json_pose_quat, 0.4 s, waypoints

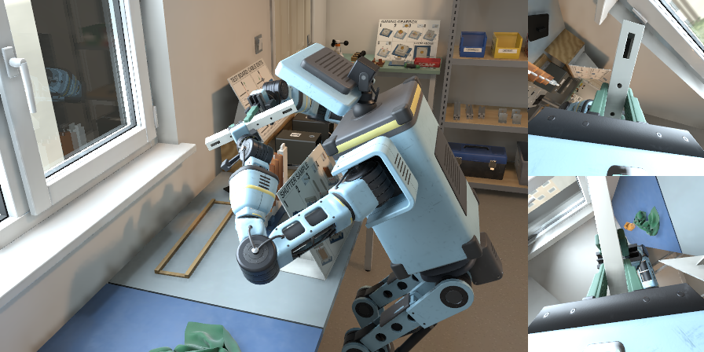R 471 37 409, 7 96 -25, -32 -22 -92, 28. L 511 64 388, 62 -78 -3, 33 22 92, 28. Base. Camera -80 1416 914, 32 -85 -42, -94 -34 -3
{"right": {"position": [0.471, 0.037, 0.409], "rotation": [0.606, -0.777, 0.152, 0.074], "gripper": 0.028}, "left": {"position": [0.511, 0.064, 0.388], "rotation": [0.690, 0.617, 0.367, 0.091], "gripper": 0.028}, "base": [0.000, 0.000, 0.000]}

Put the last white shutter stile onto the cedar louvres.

{"right": {"position": [0.470, 0.037, 0.409], "rotation": [0.606, -0.777, 0.152, 0.073], "gripper": 0.015}, "left": {"position": [0.510, 0.064, 0.388], "rotation": [0.690, 0.617, 0.367, 0.090], "gripper": 0.057}}
